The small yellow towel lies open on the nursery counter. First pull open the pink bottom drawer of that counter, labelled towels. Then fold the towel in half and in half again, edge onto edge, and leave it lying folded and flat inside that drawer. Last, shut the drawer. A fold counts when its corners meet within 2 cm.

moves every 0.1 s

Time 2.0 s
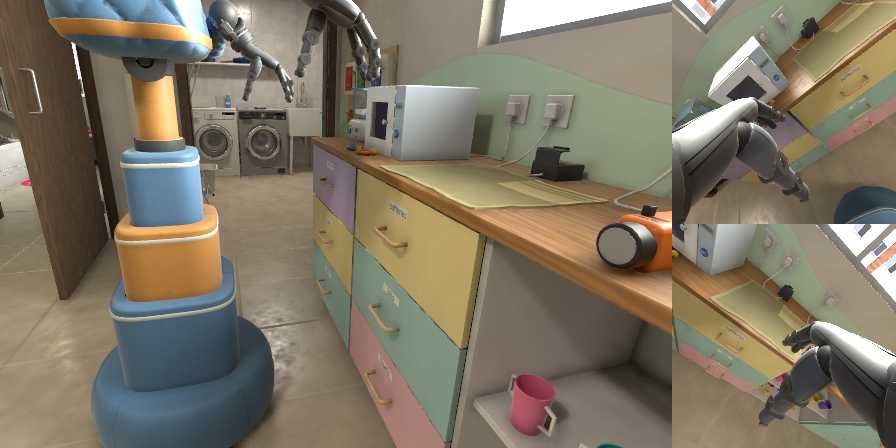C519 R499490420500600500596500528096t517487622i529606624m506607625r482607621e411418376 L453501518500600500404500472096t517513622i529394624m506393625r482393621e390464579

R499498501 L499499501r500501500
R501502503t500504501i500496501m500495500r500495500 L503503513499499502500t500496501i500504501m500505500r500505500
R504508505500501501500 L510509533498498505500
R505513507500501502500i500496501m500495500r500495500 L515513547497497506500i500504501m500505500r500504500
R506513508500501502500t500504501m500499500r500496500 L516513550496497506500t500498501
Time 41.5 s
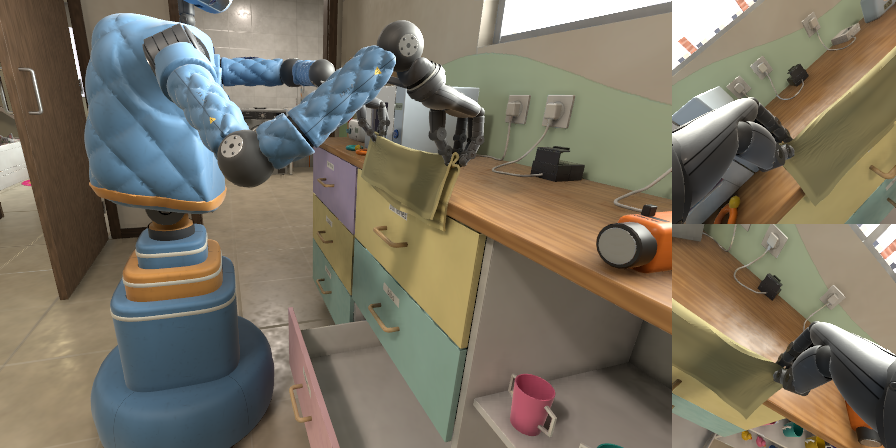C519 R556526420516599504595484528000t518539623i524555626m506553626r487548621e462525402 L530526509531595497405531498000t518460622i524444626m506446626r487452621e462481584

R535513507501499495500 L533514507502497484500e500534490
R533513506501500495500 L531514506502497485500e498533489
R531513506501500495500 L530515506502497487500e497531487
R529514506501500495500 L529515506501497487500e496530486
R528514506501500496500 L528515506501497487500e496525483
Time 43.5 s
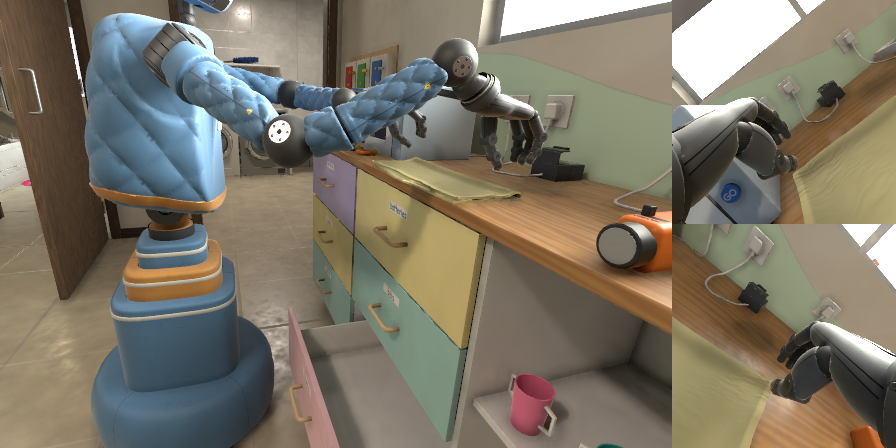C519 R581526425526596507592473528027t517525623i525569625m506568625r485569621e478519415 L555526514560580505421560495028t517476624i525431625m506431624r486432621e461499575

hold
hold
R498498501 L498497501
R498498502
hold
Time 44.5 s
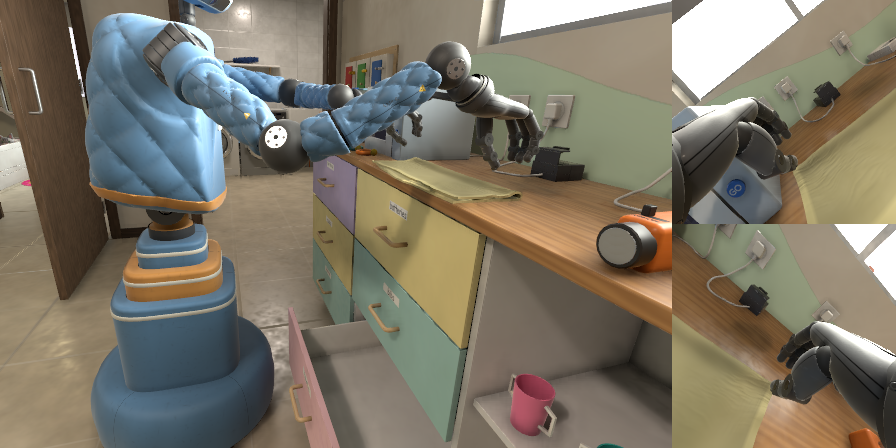C519 R580526427532595505590468530032t517522623i526571625m506571625r485572621e476521414 L549524513556583502417556497028t517475624i525431625m506431624r486432621e461498578

R478500516495497486500t500484500i501516500m500516500r499513500 L453484498498509513500e499489529
R479500516495497486500t500487500i501513500m500513500r499513500 L453485497499509513500e499490523
R481502516496498486500 L454487496500510513500e499490520
R482501516496498486500t500496500 L454486497500510514500e498490517
R481501515497498487500 L454486499500509514500e498490514
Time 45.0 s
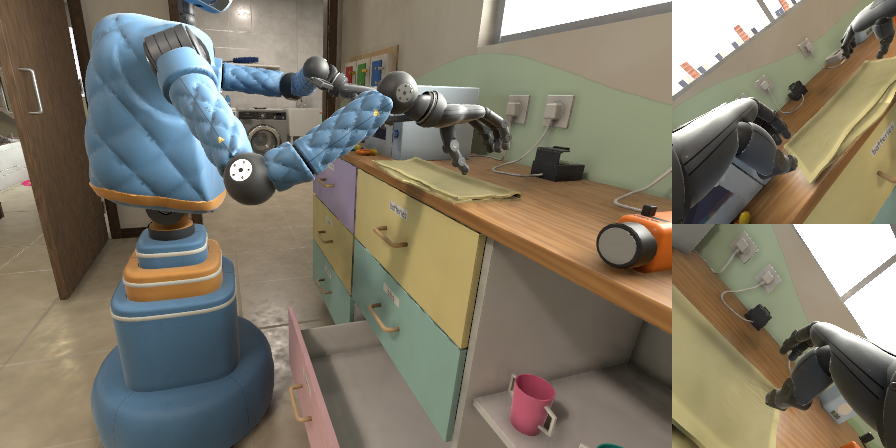C519 R570526435556583499577448537062t517507624i527586625m506586625r484587621e461535411 L524517511534594492407535512028t517475624i525431625m506431624r486432621e461492591

R482500514498497488500 L456486500500509513500e498491513
R484501514498496490500 L459488505500509512500e497493516
R486501513498495493500 L463489510500509511500
R489500513499492496500 L466491517500508509500
R491499511499490498500 L470493523499507508500
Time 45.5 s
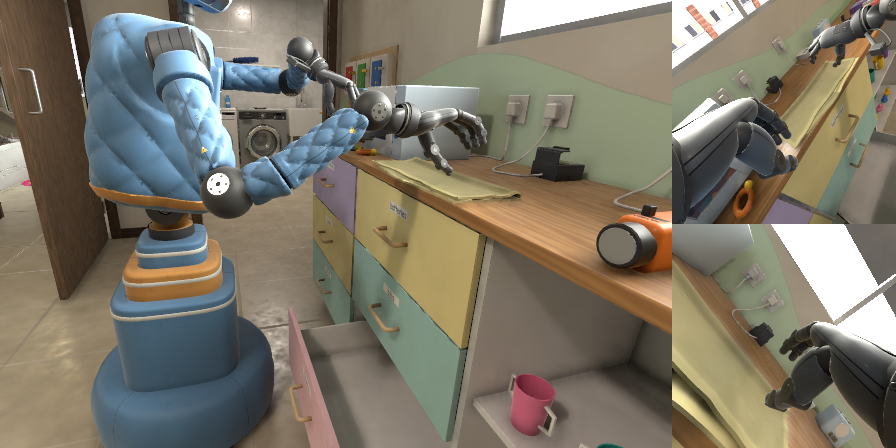C519 R563527442567574504565439546063t517507624i527586625m506587625r484587621e451542410 L503513515515598488405517527028t517475624i525431625m506431624r486432621e458489601

R493500510498488501500 L474495529498507507500
R495500510498486504500e507483486 L478496534498507506500
R497499510498485507500 L481497539498506505500
R498499509497484508500 L482498542497506505500
R499499508497484508500 L483498543497506505500
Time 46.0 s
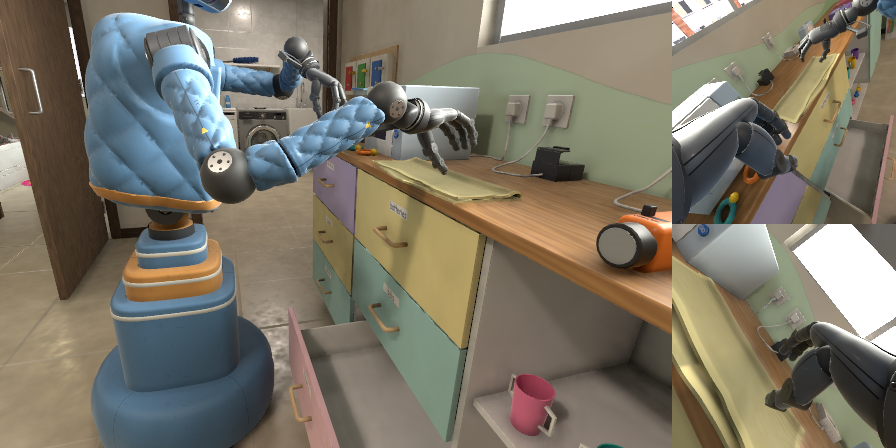C519 R561528447558580516556447563063t517507624i527586625m506587625r484587621e454532402 L493512533504598483407510536028t517475624i525431625m506431624r486432621e447492622

R499499509496484508500 L483498543497506505500e468503538
R498499509496484508500 L483498542497505504500
R498499509496484507500 L483499542498505504500
R499499510495484507500 L484499542498506505500
R499499510495484507500 L484498542497506505500
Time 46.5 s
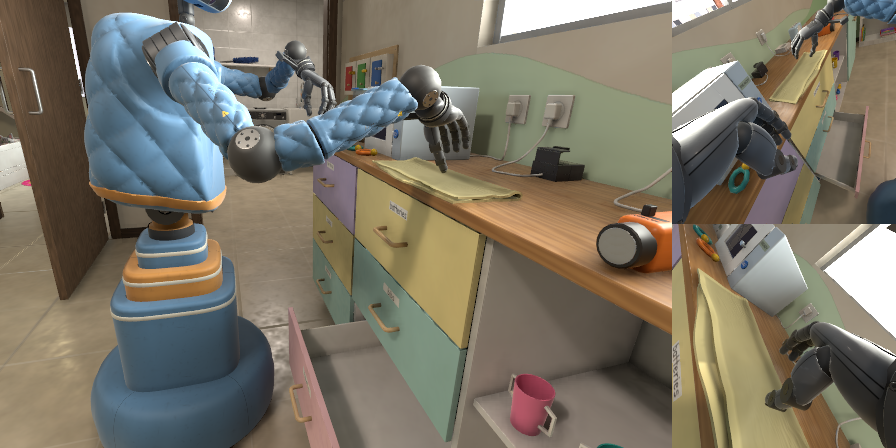C519 R561529452537589524539461584063t517507624i527586625m506587625r484587621e466524404 L483511558493597478412504547028t517475624i525431625m506431624r486432621e428494641

R498499510494484506500 L484498543498505504500
R498499510494485506500 L483499543498505504500
R499499510494485506500 L483499542498505505500
R499499510493485506500 L483499542498505505500
R498499510493485505500 L484499542498505505500
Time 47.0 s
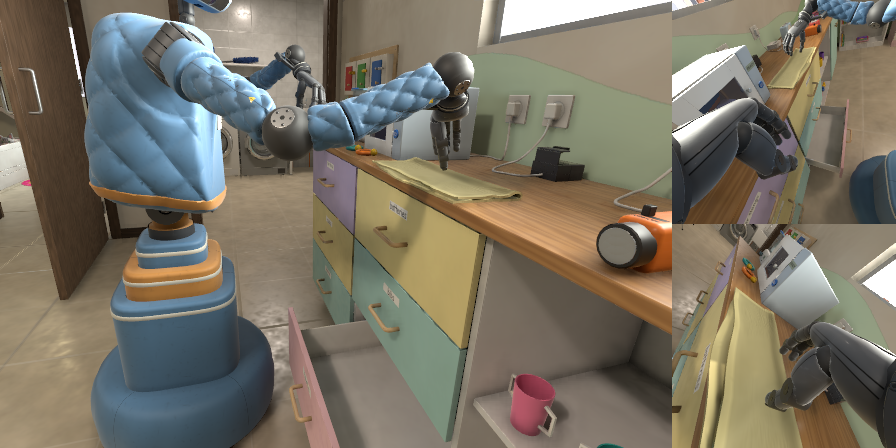C519 R560530458520596522516475596063t517507624i527586625m506587625r484587621e478515413 L474511581483595475416500555028t517475624i525431625m506431624r486432621e407494651

R498499511493485505500 L484498542498506505500
R498500510492485504500 L483498541499506505500e476494507
R498500510492485504500 L483499541499505504500e476493506
R498500511492486504500 L484499541499505504500
R498499511492486503500 L484499542499505505500
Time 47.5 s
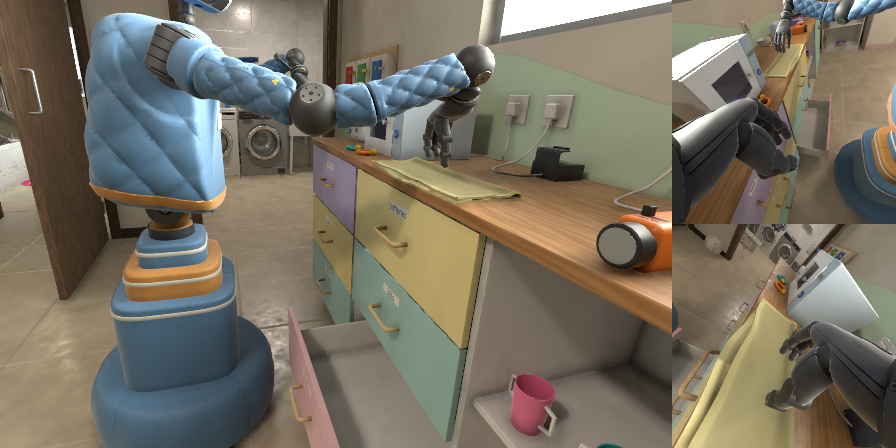C519 R559530463508599511489489599063t517507624i527586625m506587625r484587621e489505425 L465511604473592474422495563028t517475624i525431625m506431624r486432621e392491655

R498500511492486503500 L483499541498505505500
R498500510492487502500 L484499538499505505500
R498499506495492501500 L490498523500503503500
L496498507
R498499498
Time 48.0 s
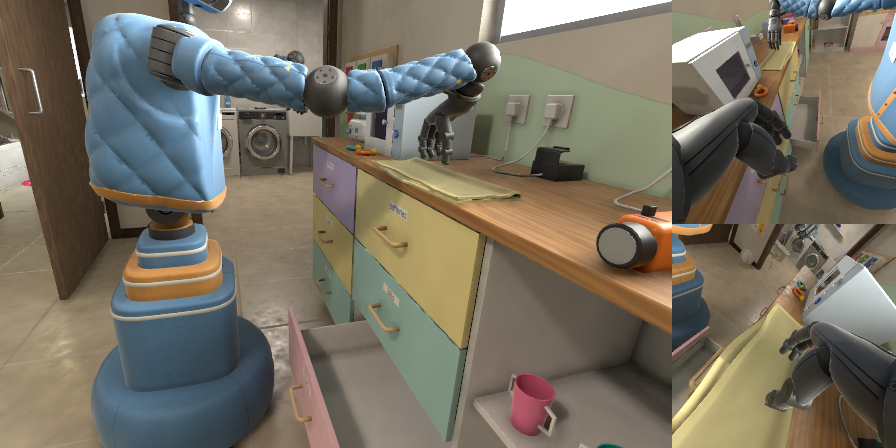C519 R559531466504600503474498597063t517507624i527586625m506587625r484587621e494498435 L459511617466590474426492567028t517475624i525431625m506431624r486432621e387490656

R498499499500500500500
hold
hold
hold
hold
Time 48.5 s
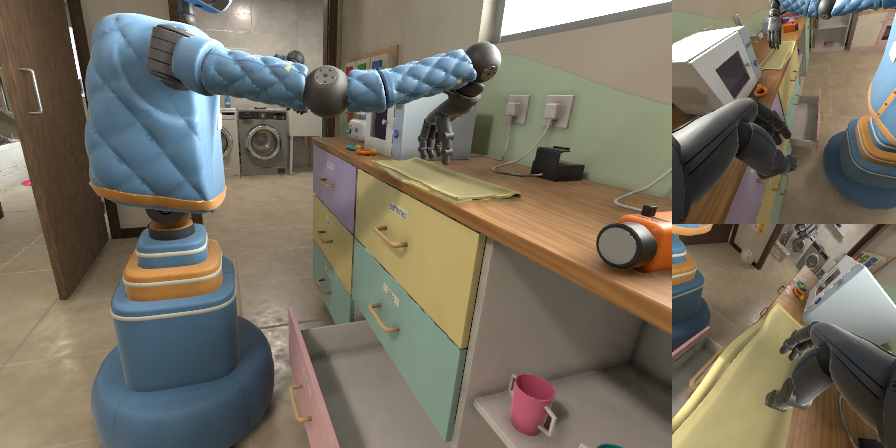C519 R559531466503600503474498596063t517507624i527586625m506587625r484587621e494498435 L459511617466590474426492567028t517475624i525431625m506431624r486432621e387490656

R498499498 L500499498
R498500497
L500499498
hold
hold
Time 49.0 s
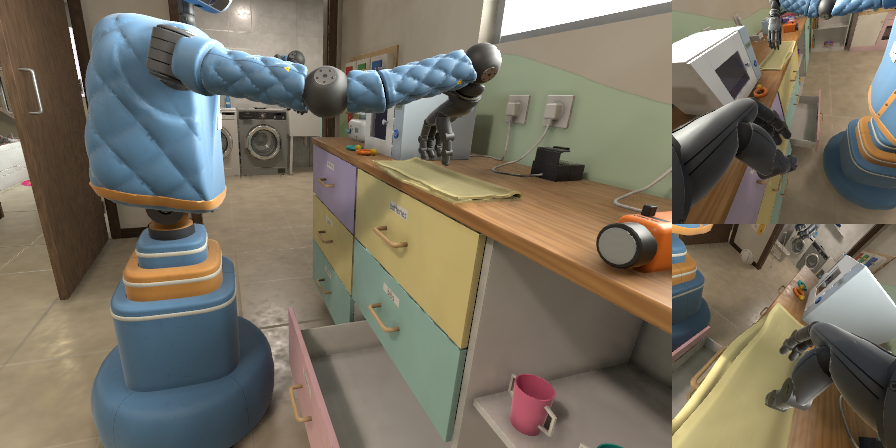C519 R559531466503600503474498596063t517507624i527586625m506587625r484587621e494498434 L460511616466590474426492567028t517475624i525431625m506431624r486432621e388490655

R498508500
R498518500
R498523499
R498521499
R498512500
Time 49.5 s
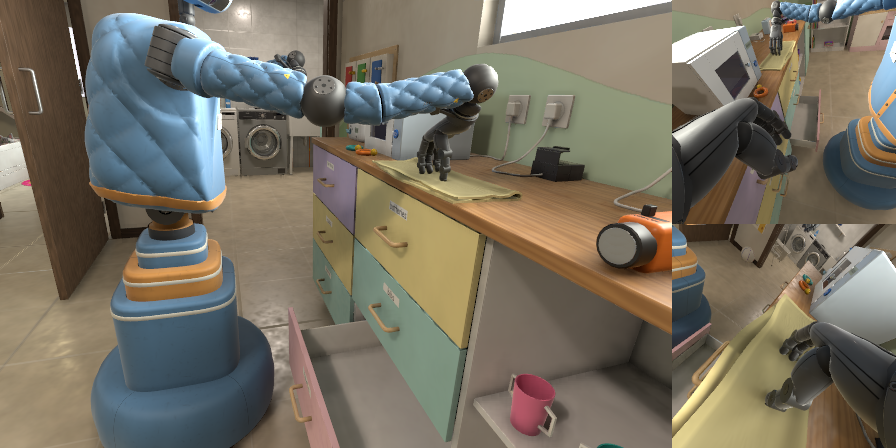C519 R559541466504600503474498597063t517506624i527586625m506586625r484587621e493502435 L460511616466590474426492567028t517475624i525431625m506431624r486432621e388490655

hold
Rt500504500i500497500m500497500r500497500
Rt500506500i499495500m500495500r500495500
hold
Rt500506500i500495500m500495500r500495500
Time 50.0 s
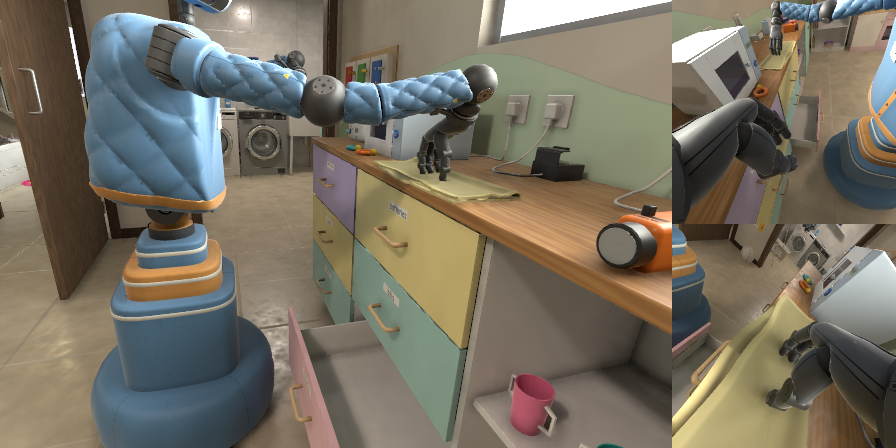C519 R559540466504600503474498597057t516509623i527583625m506583625r484582621e493502435 L460511616466590474426492567028t517475624i525431625m506431624r486432621e388490655

Ri500495500m500495500r500495500
Rt500505500i500495500m500495500r500495500
Rt501505500i500495500m500495500r500495500
Rt501505500i500495500m500495500r500495500
Rt501505500i500495500m500495500r500495500
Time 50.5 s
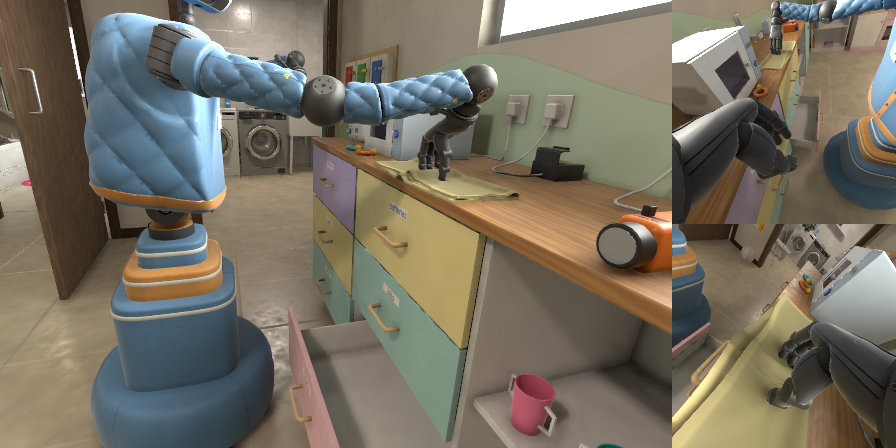C519 R559540466504600503474498597049t516511623i526578625m506577625r485576621e493502435 L460511616466590474426492567028t517475624i525431625m506431624r486432621e388490655

Rt500505500i500495500m500495500r500495500
Rt500505500i500495500m500495500r500495500
Rt500506500i500495500m500495500r500495500
Ri500495500m500495500r500495500
Rt501506500i500495500m500495500r500495500
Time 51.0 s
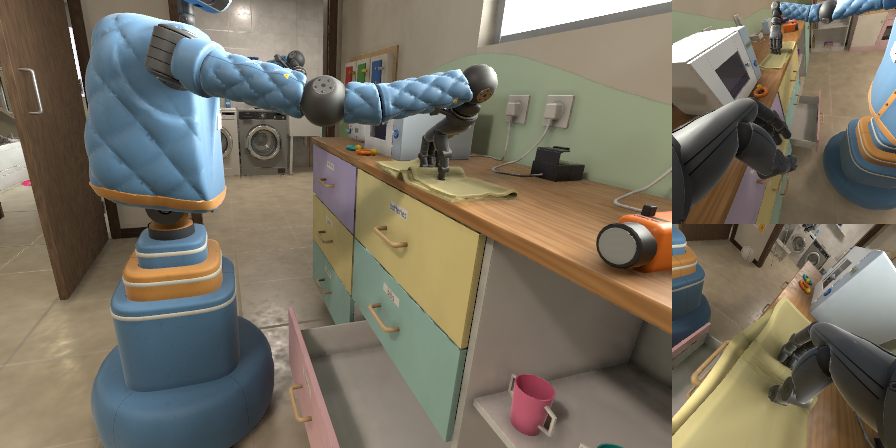C519 R559540466504600503474498597038t516516623i526571625m506570625r486567621e493502435 L460511616466590474426492567028t517475624i525431625m506431624r486432621e388490655

Rt501506500i500495500m500495500r500495500
Ri499495500m500494500r500495500
Rt500506500i499494500m500494500r500495500
Rt500506500i499494500m500494500r500495500
Rt500506500i499494500m500494500r500494500
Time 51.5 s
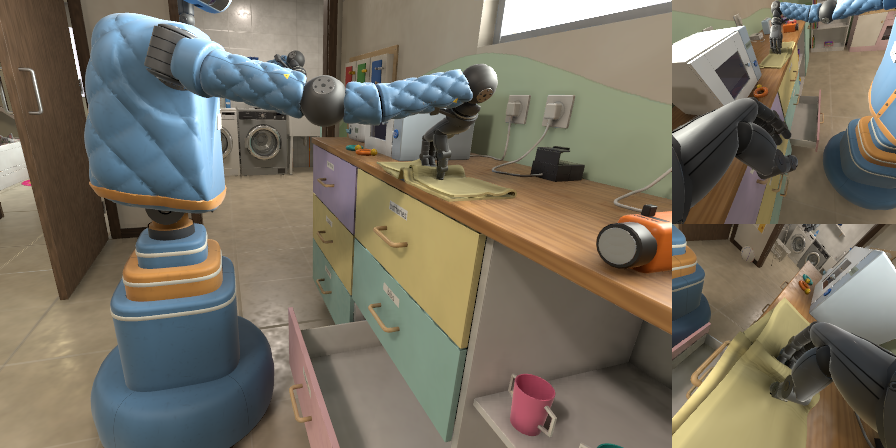C519 R559540466504600503474498596026t516521624i525564625m506563625r486560621e493502435 L460511616466590474426492567028t517475624i525431625m506431624r486432621e388490655

Rt501506500i499494500m500494500r500494500
Rt501507500i499493500m500494500r501494500
Rt501507500i499493500m500494500r501494500
Rt500507499i499493499m500494499r501494500
Rt500508499i499492499m500493499r500495499
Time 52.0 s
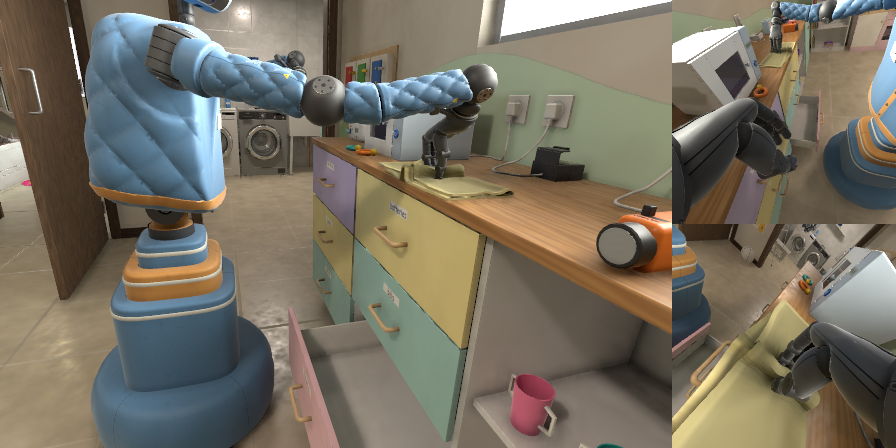C519 R559540466504600503474498596011t516527624i524555625m506554625r487550621e493502435 L460511616466590474426492567028t517475624i525431625m506431624r486432621e388490655

Rt500508499i499492498m500494499
Rt501503500m500494500
Rt502517495i499490496m500495497r500499500
Rt504531489i499483493m500491495
Rt505542482i498477489m500488493
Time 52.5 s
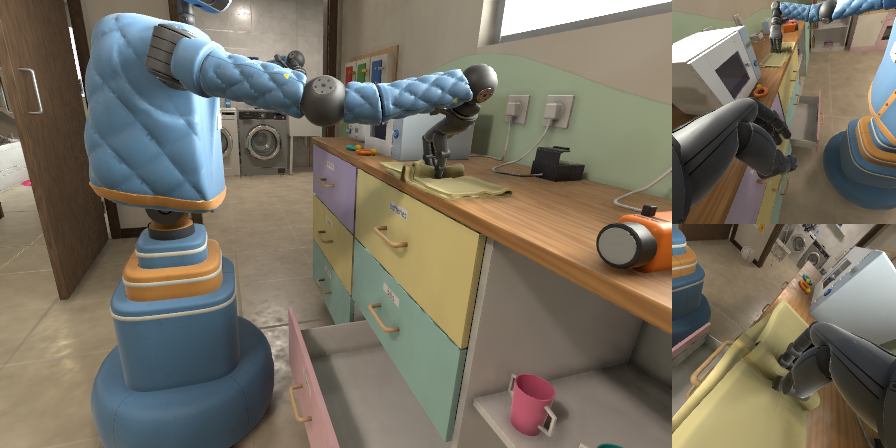C519 R559540466504600503474498596005t516530624i524551625m506552625r487548621e493502435 L460511616466590474426492567028t517475624i525431625m506431624r486432621e388490655

Rt505540482
Ri498477489m500487493
Rt506539482i498476488m500486493
hold
Rt506540482i498476488m500485493
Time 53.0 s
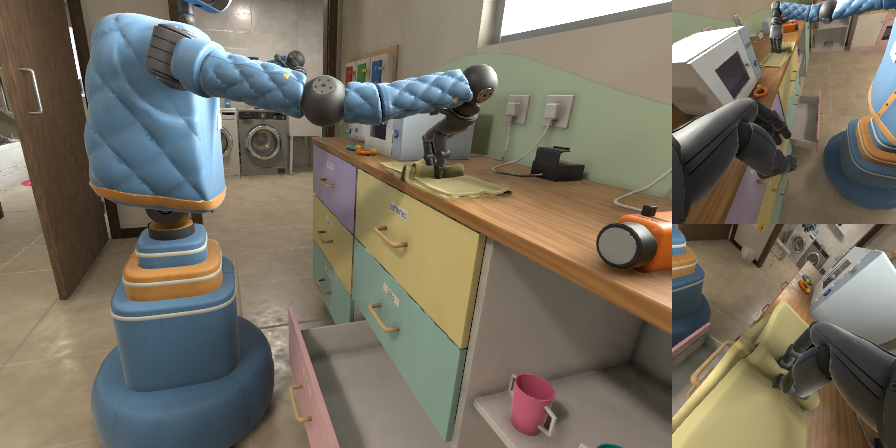C519 R559540466504600503474498597004t516530624i524550625m506552626r487548621e493502435 L460511616466590474426492567028t517475624i525431625m506431624r486432621e388490655

Rt506540481
hold
Rt506541481m500485492
hold
hold
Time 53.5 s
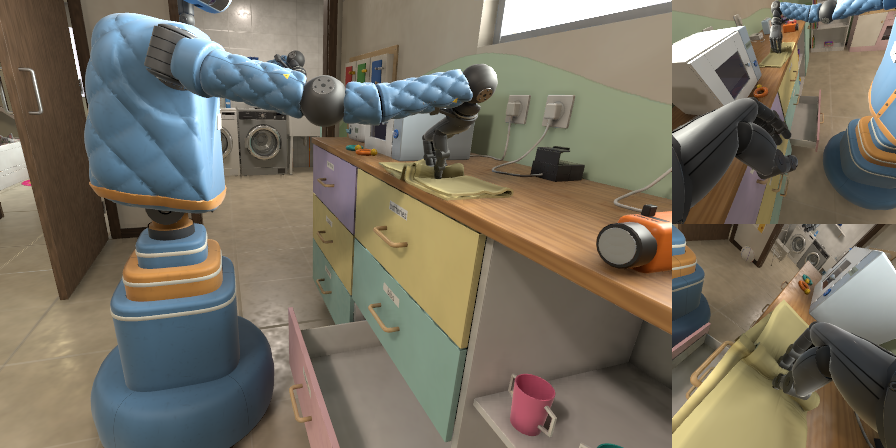C519 R559540466504600503474498597004t516530624i524550625m506551626r487548621e493502435 L460511616466590474426492567028t517475624i525431625m506431624r486432621e388490655

R497486498502505501500
R497468498504509501500
R497458498505511501500
R496456499505511501500
R497457499505511500500
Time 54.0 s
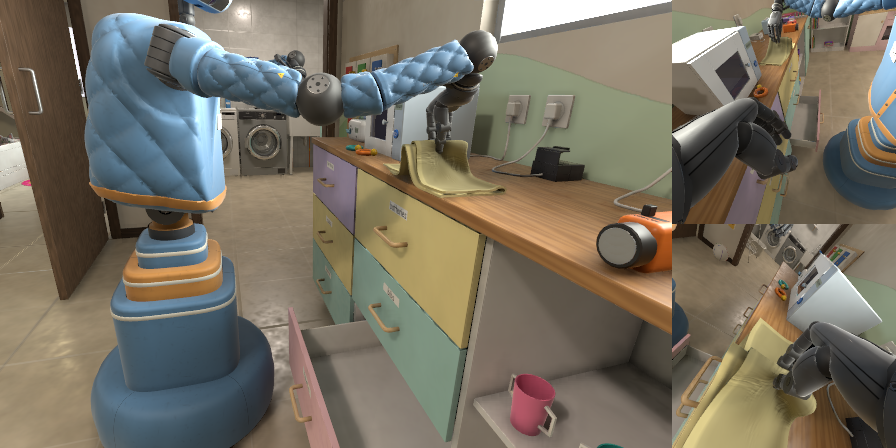C519 R558525466503600509489491599004t515531624i524550625m506551626r487548621e491501429 L460511616466590474426492567028t517475624i525431625m506431624r486432621e388490655

R498457499505511500500
R497457499505511500500
R497458499505511500500e499488492
R497458499505511499500
R497458499505511499500
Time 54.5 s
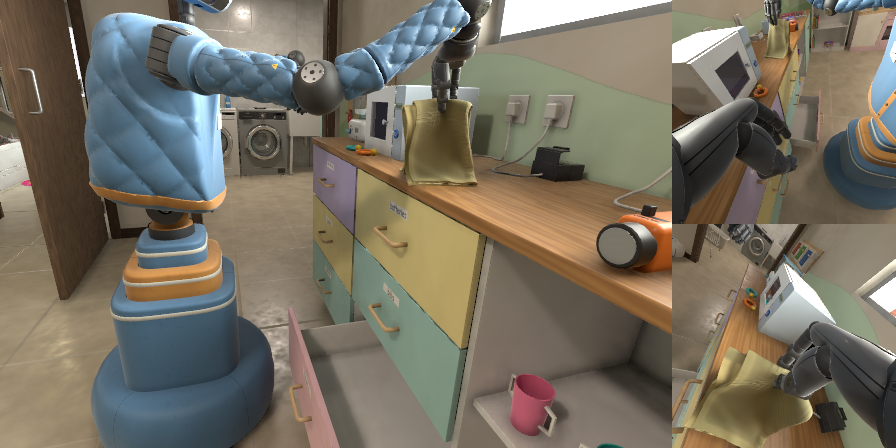C519 R557500466507598518512481597003t514531624i524550625m506552626r487548621e490496424 L460511616466590474426492567028t517475624i525431625m506431624r486432621e388490655

R497458499505511499500
R497461499504510499500
R498475500503506500500
R499491500501502500500
hold
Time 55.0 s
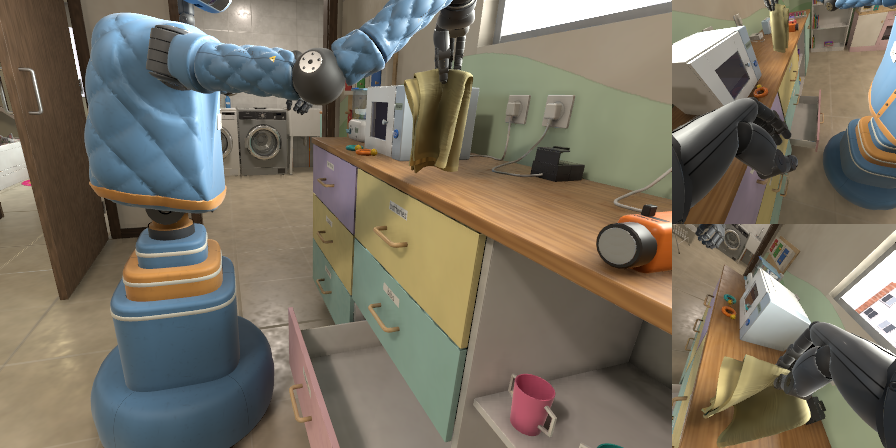C519 R557487465510597522523476594003t514531624i524550625m506552627r487548621e490492423 L460511616466590474426492567028t517475624i525431625m506431624r486432621e388490655

hold
hold
hold
hold
R499499500
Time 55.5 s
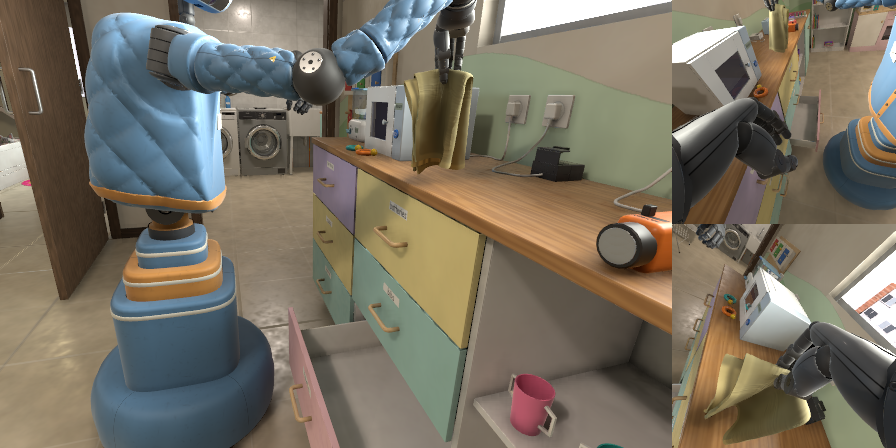C519 R557487465510597522523476594003t514531624i524550625m506552627r487548621e490492422 L460511616466590474426492567028t517475624i525431625m506431624r486432621e388490655

hold
hold
hold
hold
hold
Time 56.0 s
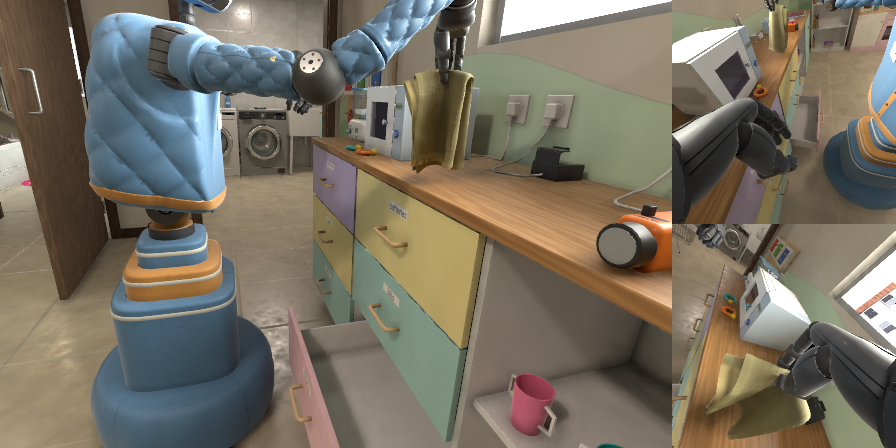C519 R557487466510597522523476594003t514531624i524550625m506552627r487548621e490492423 L460511616466590474426492567028t517475624i525431625m506431624r486432621e388490655

hold
hold
hold
hold
hold
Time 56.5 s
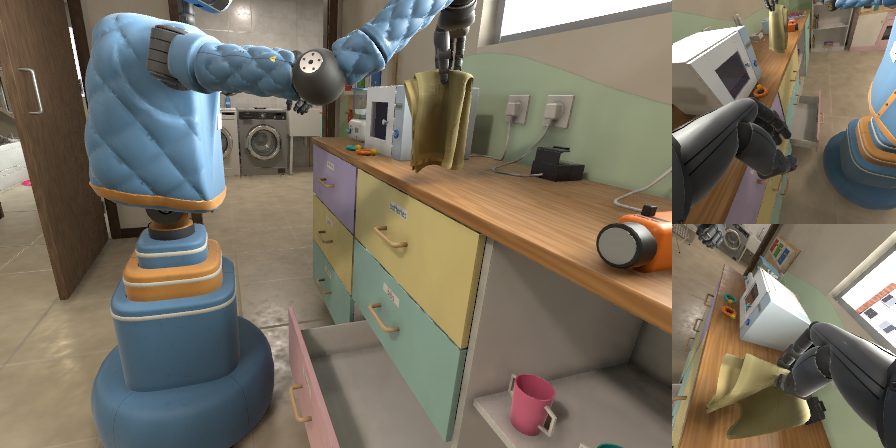C519 R557487466510597522523476594003t514531624i524550625m506552627r487548621e490492423 L460511616466590474426492567028t517475624i525431625m506431624r486432621e388490655

hold
hold
hold
hold
hold
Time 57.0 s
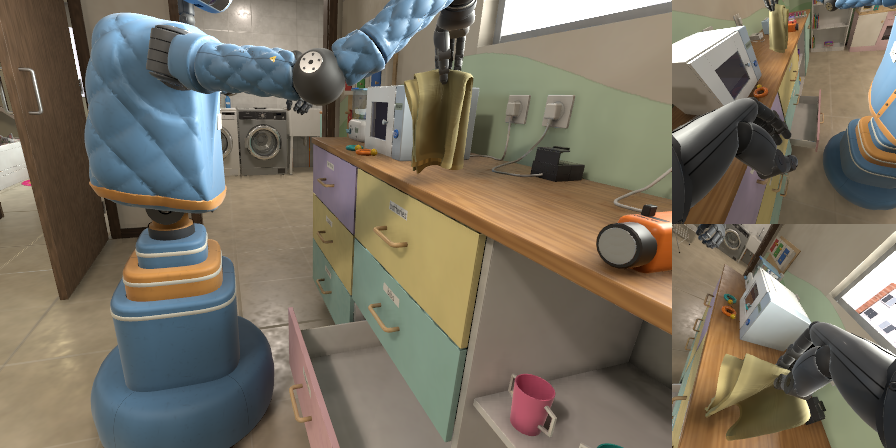C519 R557487466510597522523476594003t514531624i524550625m506552627r487548621e490492423 L460511616466590474426492567028t517475624i525431625m506431624r486432621e388490655

hold
hold
hold
hold
hold
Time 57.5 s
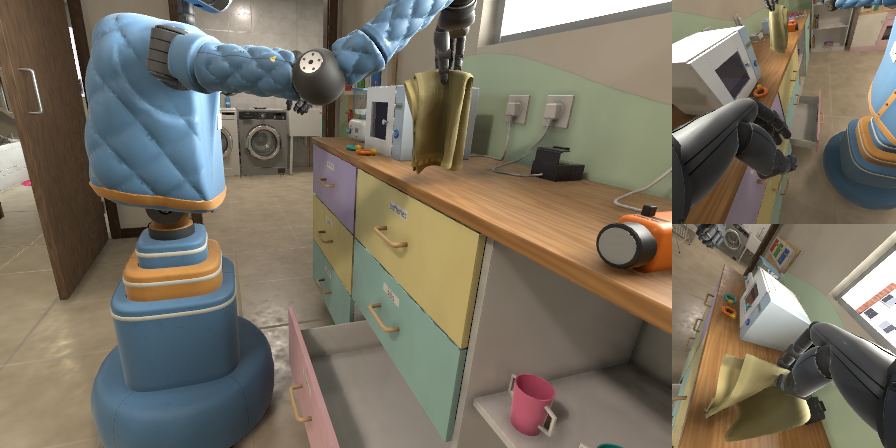C519 R557487466510597522523476594003t514531624i524550625m506552627r487548621e490492423 L460511616466590474426492567028t517475624i525431625m506431624r486432621e388490655

hold
hold
hold
R481499497499502501500
R463500493498503501500
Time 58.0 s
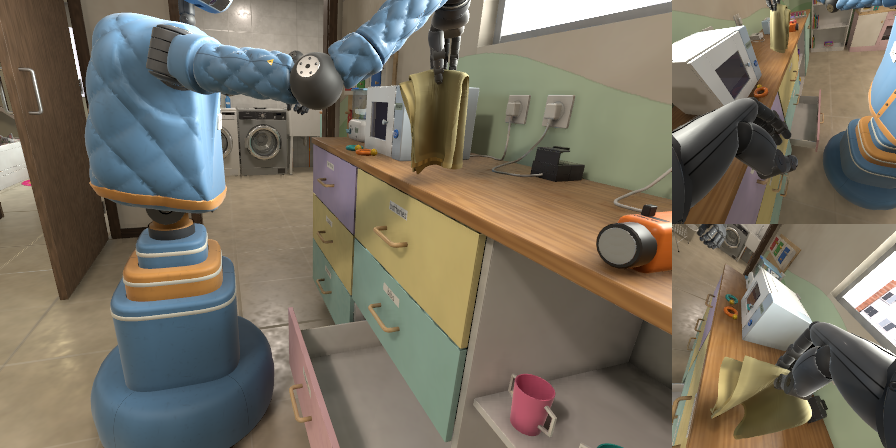C519 R552488465510597520525478594003t514531624i524550625m506552626r487548621e489494421 L460511616466590474426492567028t517475624i525431625m506431624r486432621e388490655

R455501490498503501500
R455501491498503502500
R456501492498503502500
R457501492498503502500
R457501491498503503500
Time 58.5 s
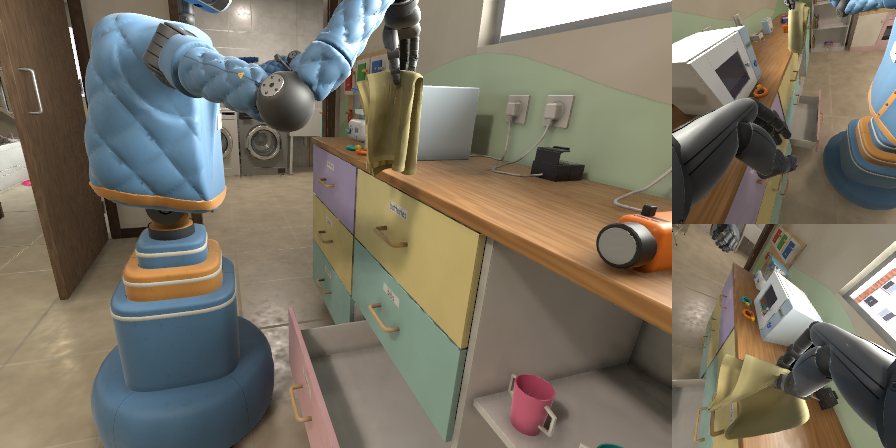C519 R531489460510598516531482593003t513531624i524550625m506552626r487548621e478502405 L460511616466590474426492567028t517475624i525431625m506431624r486432621e388490655

R458503491498503503500e476503475
R463508490498502503500
R469515488498500502500
R478525486498498502500
R485533484497497502500
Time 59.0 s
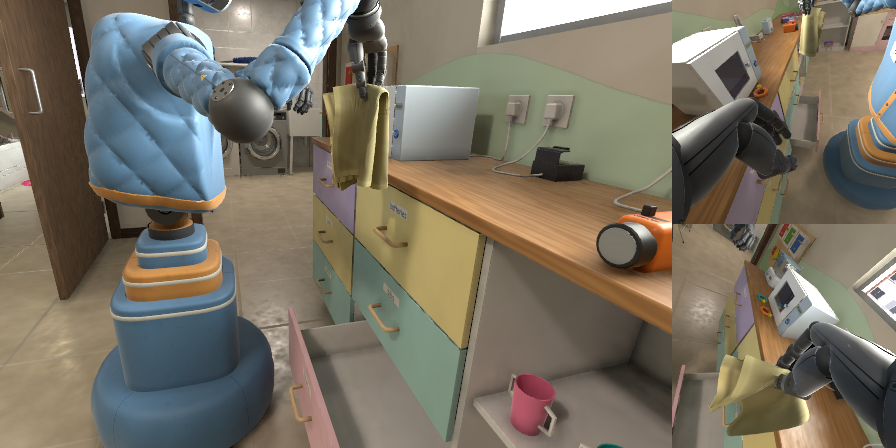C519 R513498453506599512532487594003t513531624i524550625m506552626r487548621e463506393 L460511616466590474426492567028t517475624i525431625m506431624r486432621e388490655

R491540483497495502500
R495545482497494502500
R497547481497494502500
R498547481496494501500
R500547481496494501500
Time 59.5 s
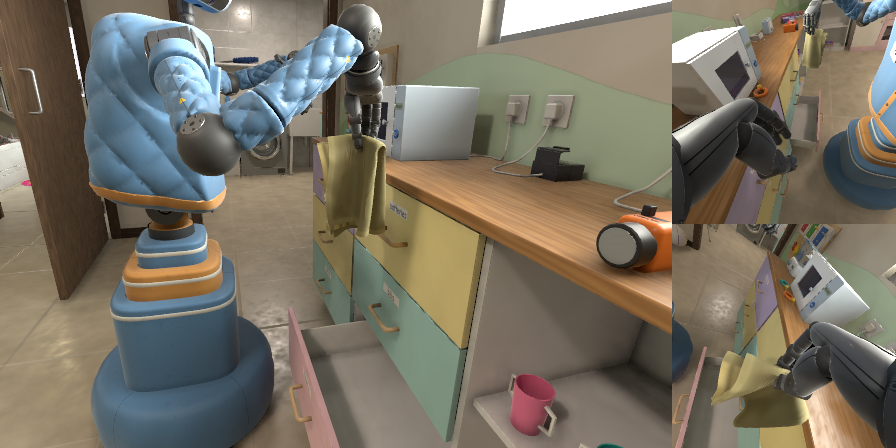C519 R511524443503600507522493597003t514531624i524550625m506552626r487548621e451518390 L460511616466590474426492567028t517475624i525431625m506431624r486432621e388490655

R501546482497493501500
R504545481497492501500e493515505
R506545480496491500500
R509544480496490500500 L499499500
R511543479497490500500
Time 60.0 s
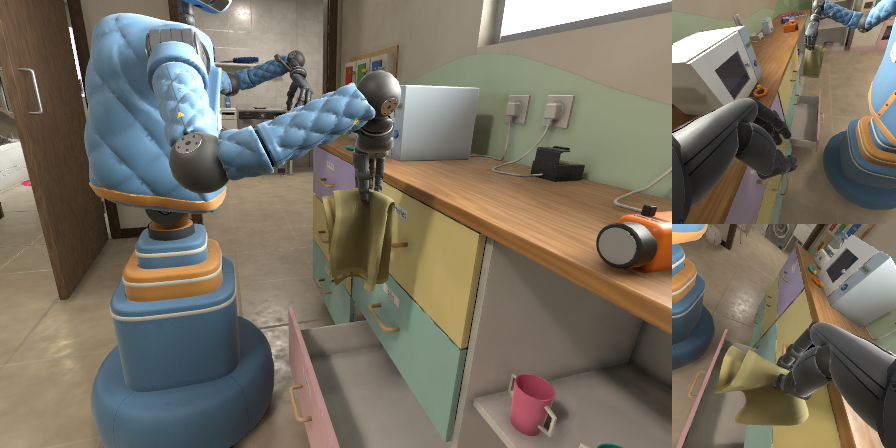C519 R514547433501600502508498600003t514531624i524550625m506552626r487548621e447526393 L460511616466590474426492567028t517475624i525431625m506431624r486432621e388490655

R513542479497489499500
R514543479497489499500
R515542479497489499500
R513539480497489499500
R507523488498493499500
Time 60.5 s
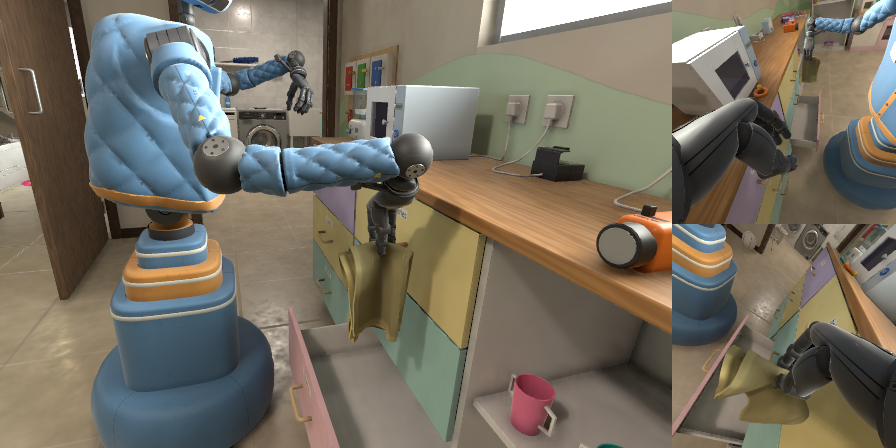C519 R523572421501600498487502599003t515531624i524550625m506552626r487548621e454527398 L460511616466590474426492567028t517475624i525431625m506431624r486432621e388490655

R502506496
hold
hold
hold
hold
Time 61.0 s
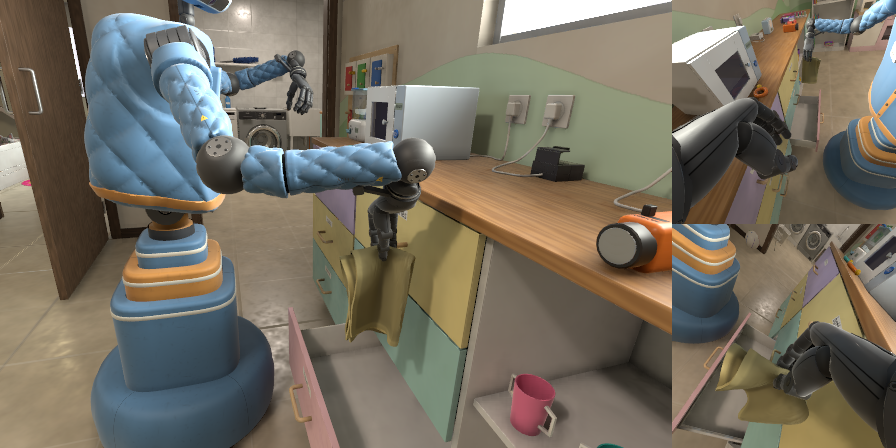C519 R523573421502600497486503599003t515531624i524550625m506552626r487548621e455527398 L460511616466590474426492567028t517475624i525431625m506431624r486432621e388490656

hold
R500498501
hold
R499498500
hold
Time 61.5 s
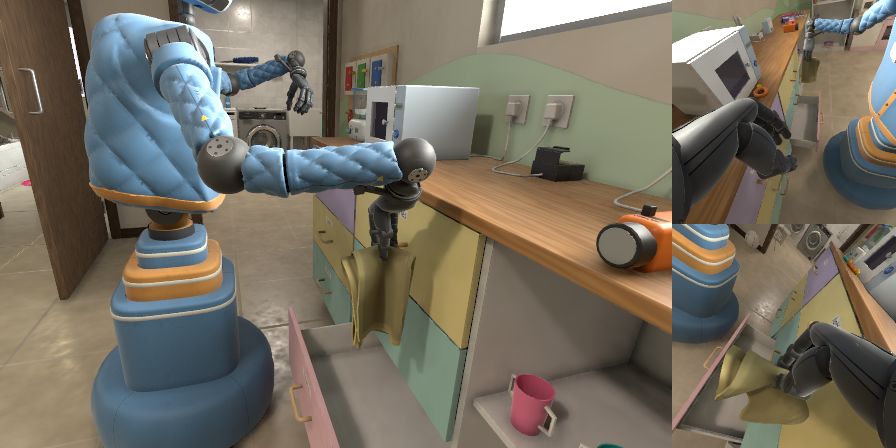C519 R523572421502600497486503599003t515531624i524550625m506552626r487548621e455527398 L460511616466590474426492567028t517475624i525431625m506431624r486432621e388490655

hold
hold
hold
hold
hold
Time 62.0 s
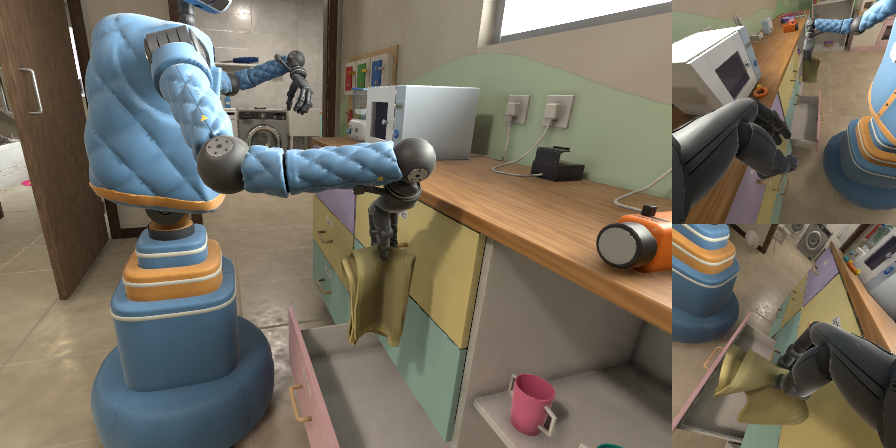C519 R523572421502600497486503599003t515531624i524550625m506552626r487548621e455527398 L460511616466590474426492567028t517475624i525431625m506431624r486432621e388490655

hold
hold
hold
hold
hold
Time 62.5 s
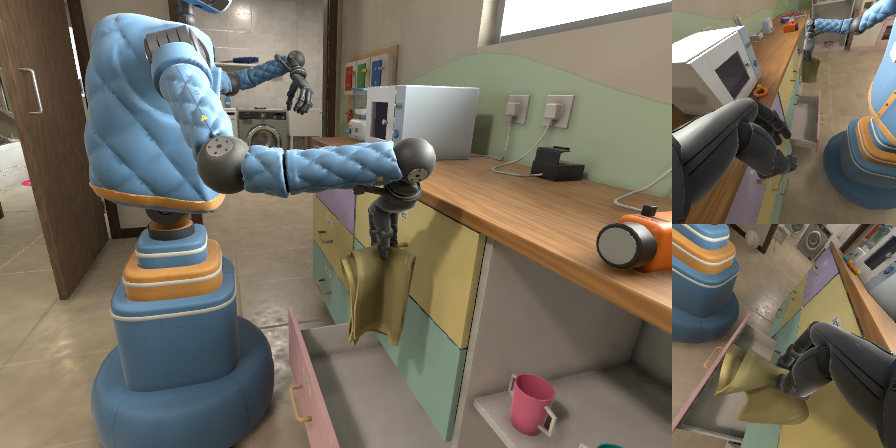C519 R523572421502600497486503599003t515531624i524550625m506552626r487548621e455527398 L460511616466590474426492567028t517475624i525431625m506431624r486432621e388490655

hold
R499499500 L499500500
R499503500e502505502 L499504500e504506500
R499509500e502511502 L500509500e505514500
R499514501e502516500 L500514500500500501500e507522501
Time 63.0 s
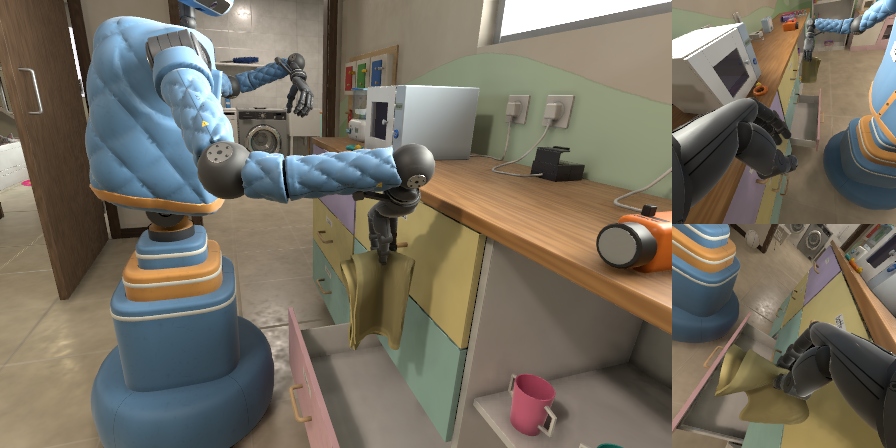C519 R523576421502600497486503599003t515531624i524550625m506552626r487548621e455529399 L460514616466590474426492567028t517475624i525431625m506431624r486432621e388493656

R500518500e502519499 L500518500e506526501
R499522500e502522500 L499523500e504527502
R499524500e502522500 L499525500e502526502
R499522500e502521499 L499522500e503524502
R499519500e503520499 L499519500e504523502
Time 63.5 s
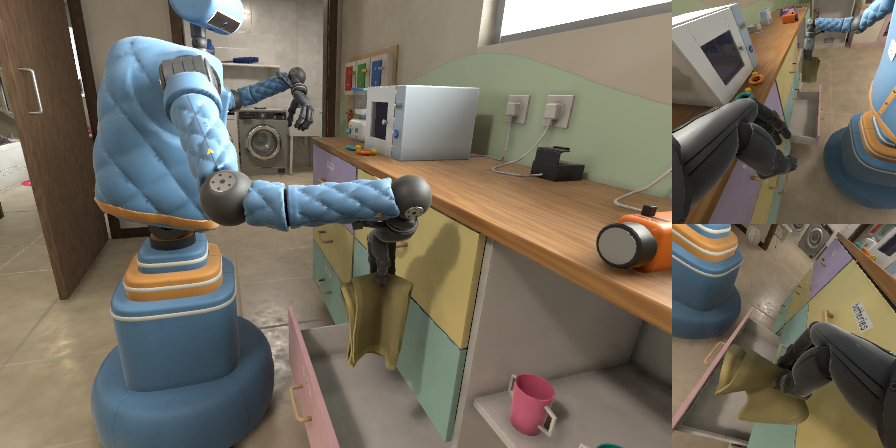C519 R524589421502600497486503599003t515531624i524550625m506552626r487548621e455541398 L460527616465590474426491567028t517475624i525431625m506431624r486432621e389507657

R499518500e503520499 L499519500e504522502
R499517500e503520499 L499518500e504521502
R499518500500500501500e503520499 L499518500e503521502
R499519500e503520499 L499520500e503521502
R499519499e502520498 L499519500e503521502
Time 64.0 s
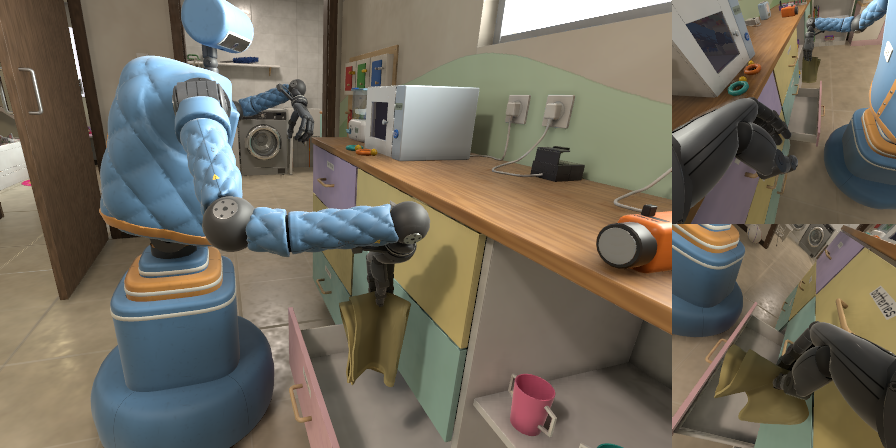C519 R523600421501600497486503599003t515531624i524550625m506552626r487548621e455552397 L460538616465590474426491567028t517475624i525431625m506431624r486432621e390518658

R499519500e501520498 L498519500e503520503
R499519500e501521499 L498520500e502520503
R498519500e501521499 L499520500499500500500e503520502
R499518500e502520499 L499519500e503518502
R499518500e502519499 L498518500e502517502
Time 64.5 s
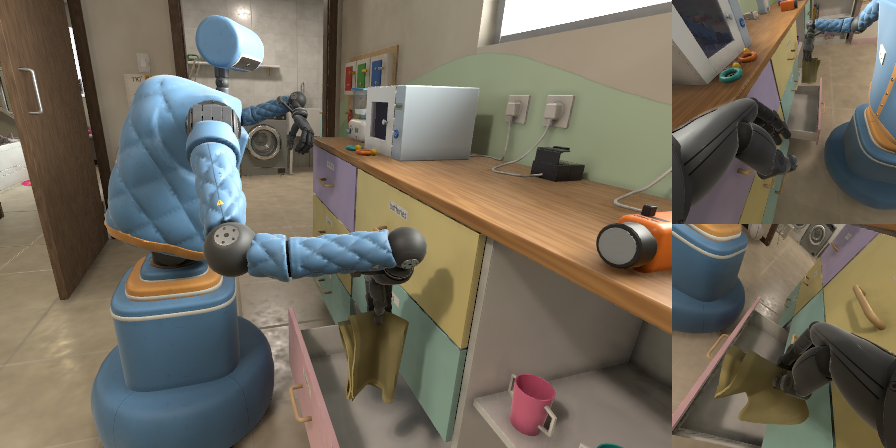C519 R523611421501600497486503599003t515531624i524550625m506552626r487548621e455563395 L460550616465590473426491567028t517475624i525431625m506431624r486432621e389527659

R499517500e502519499 L498517500e502516502
R499518500e502520499 L498519500e501514502
R499519500e501520499 L498520500e500512502
R499518500e501520499 L498518499e500510502
R499516500500500499500e501520499 L498516500e499507501
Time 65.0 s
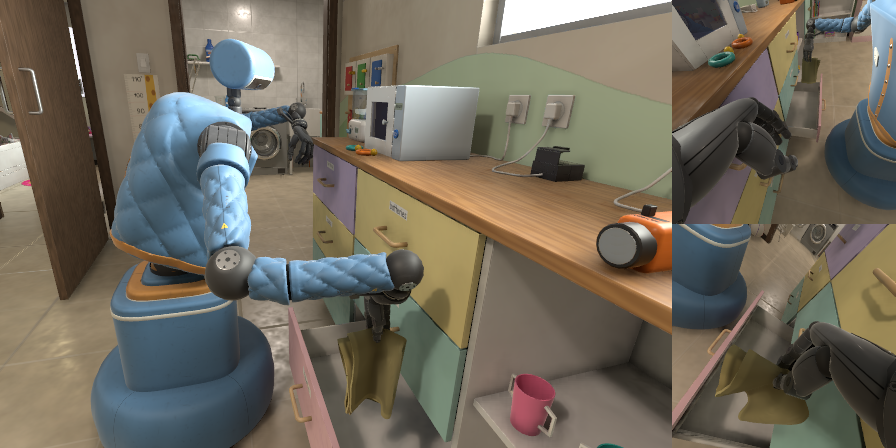C519 R523622421501600497486503599003t515531624i524550625m506552626r487548621e455574394 L460560616465590473426491567028t517475624i525431625m506431624r486432621e387532660

R499513500e501519499 L498513500e499504501
R499508500e502513499 L497508500500500499500e499500500
Re502506500 L497503500e499499500
L497500500e501500500
hold
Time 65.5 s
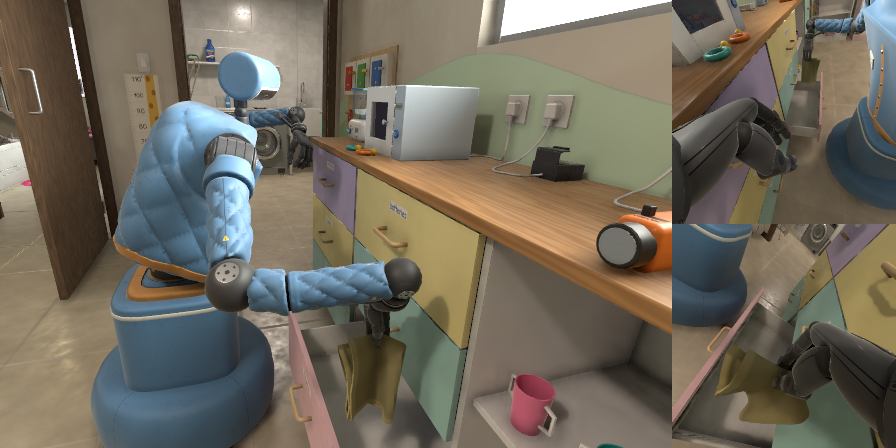C519 R523625421502600497486503599003t515531624i524550625m506552626r487548621e455579394 L460563616466590474426492567028t517475624i525431625m506431624r486432621e385530660

hold
L499500500
hold
hold
hold
